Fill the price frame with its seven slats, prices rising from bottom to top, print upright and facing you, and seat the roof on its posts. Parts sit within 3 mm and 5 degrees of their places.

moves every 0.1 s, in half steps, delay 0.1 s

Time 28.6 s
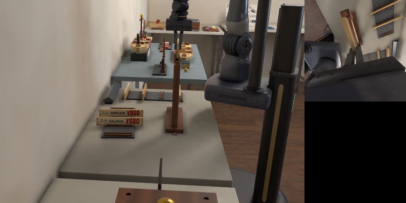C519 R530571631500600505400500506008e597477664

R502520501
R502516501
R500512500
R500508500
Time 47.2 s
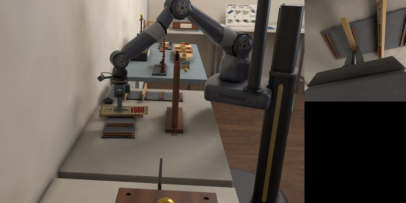C519 R470631617500600501485499599008e533517640

R548426513501462498500
R545432513501462498500
R542434510501464498500
R540436509501464498500
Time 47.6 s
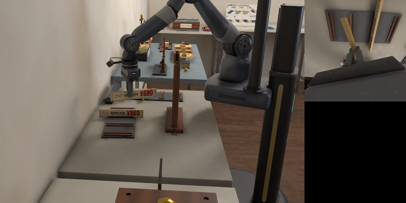C519 R481616619500600502458498591008e543504643

R539438510501464498500
R539440510501464498500
R540440512501464498500
R539442510501464498500
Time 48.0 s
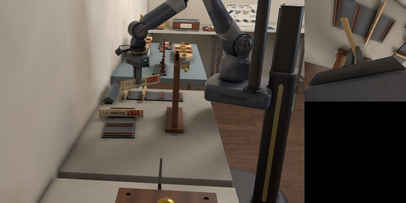C519 R489602621500600503435498576008e554494647

R540442512501464498500
R540442512501464498500
R543440511501464498500
R546442511501464498500
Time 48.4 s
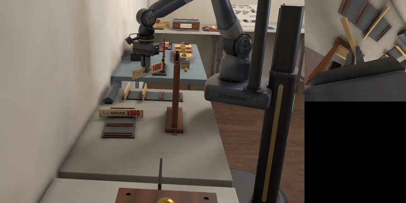C519 R499588624500600504414498552008e565487651

R552442514501464498500
R556442515500464497500
R563442516500464497500
R572446518501464498500
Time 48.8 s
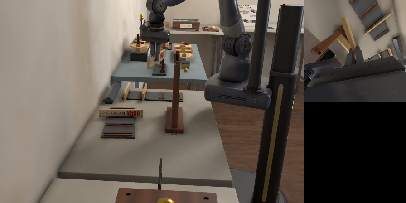C519 R509577626500600504404499530008e580480656

R579456519501468498500
R580466517501472498500
R568482517501484498500
R548494513
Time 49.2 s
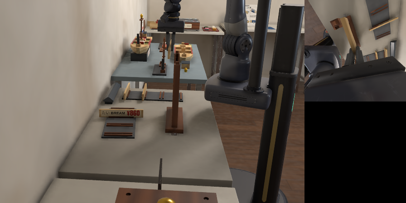C519 R526569630499600505400499507008e596477663

R524500506
hold
R502500501
R500498503
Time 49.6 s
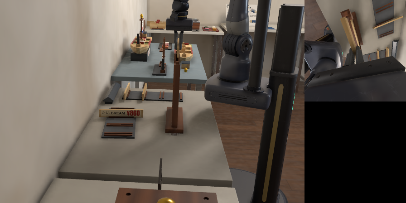C519 R530569631500600505400500507008e598477664

hold
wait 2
R499500502
hold
hold
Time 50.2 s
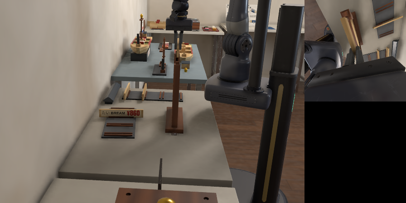C519 R530569631500600505400500507008e598477664

hold
R502512501
R502524501
R500526503
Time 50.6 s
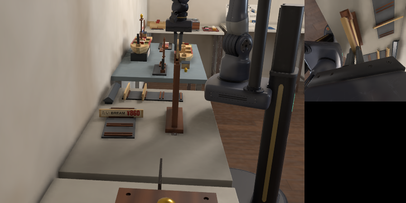C519 R530571631500600505400500507008e597477664

R500522503
R502516501
R500510500
R500508500
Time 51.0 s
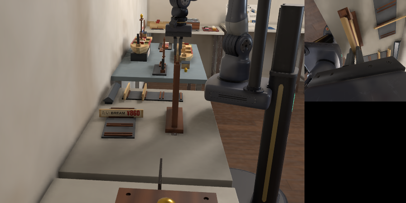C519 R530575631500600505400500507008e595477663

R501510498
R501516498
R502526501497500500500
R500550503494500500500
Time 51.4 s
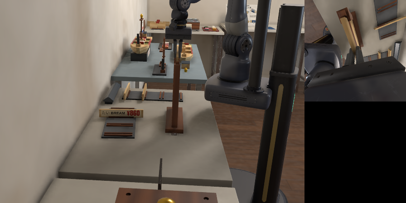C519 R530579631500600504400500507008e593477662

R500574503492500501500
R500590503
R500596503
R502594501
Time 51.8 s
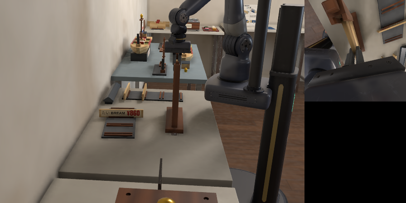C519 R530598631500600501400500507008e583480657

R502584501
R502568501
R502550501
R502532501
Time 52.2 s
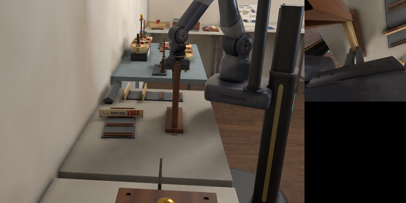C519 R530614631500600501400500506008e571484651

R500520503
hold
hold
R502500501
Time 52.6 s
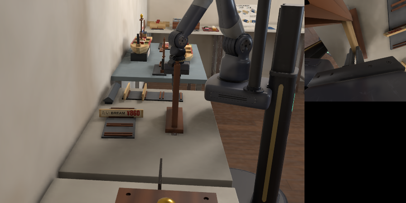C519 R530617631500600500400500506008e568486650

hold
R502500501500500500512
hold
hold
hold
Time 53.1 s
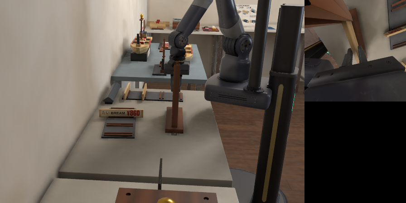C519 R530617631500600500400500506020e568486650

R502494501500500500514
R502468501
R498440506
R482426521
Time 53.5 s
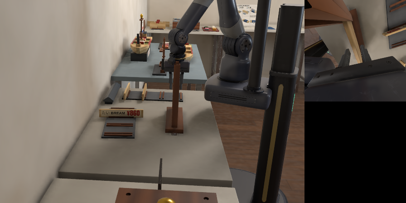C519 R530610631500600500400500506034e574483652

R461428538
R443444556
R432464571
R430482580
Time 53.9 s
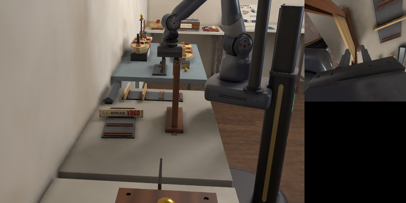C519 R518598642500600500400500506034e576481659

R429494584
R432510587
R439524588
R445534590
